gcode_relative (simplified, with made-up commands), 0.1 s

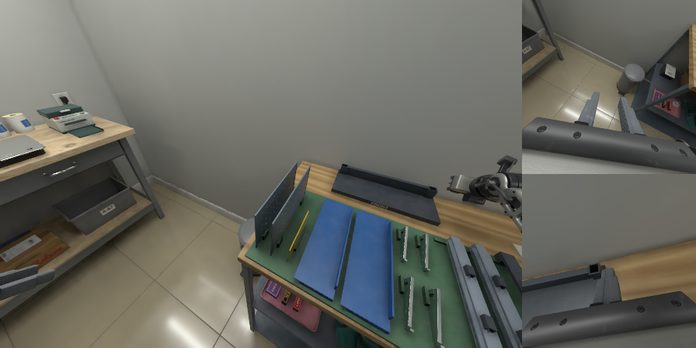R 408 -778 106, 56 -53 -64, -69 -73 0, 0. L 392 394 125, 67 -32 -67, -43 -90 0, 35. Base. Head -13 37. Camera 125 -20 506, 78 -18 -60, -23 -97 0

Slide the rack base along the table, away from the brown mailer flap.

T1 G91 G1 X5.6 Y-4.1 Z-11.9 A-0.1 B-0.2 C0.0 S0.0
